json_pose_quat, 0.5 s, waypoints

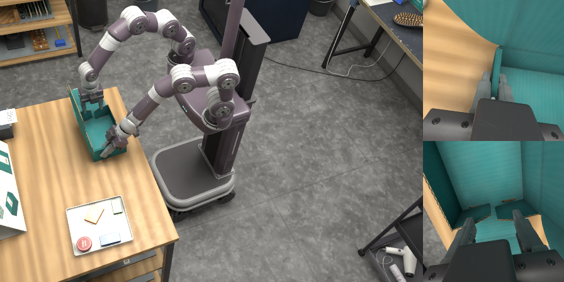R 507 -117 882, 3 0 -100, 100 -1 3, 62. L 535 101 847, 67 3 -74, -2 -100 -5, 13. Base. Camera 769 1115 2400, -36 -47 -81, -88 45 13
{"right": {"position": [0.507, -0.117, 0.882], "rotation": [0.011, 0.712, 0.702, 0.010], "gripper": 0.062}, "left": {"position": [0.535, 0.101, 0.847], "rotation": [0.021, -0.933, 0.019, -0.360], "gripper": 0.013}, "base": [0.000, 0.000, 0.000]}

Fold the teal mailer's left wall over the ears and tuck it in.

{"right": {"position": [0.506, -0.117, 0.876], "rotation": [0.009, 0.713, 0.701, 0.011], "gripper": 0.063}, "left": {"position": [0.535, 0.101, 0.845], "rotation": [0.004, -0.934, 0.017, -0.357], "gripper": 0.007}}
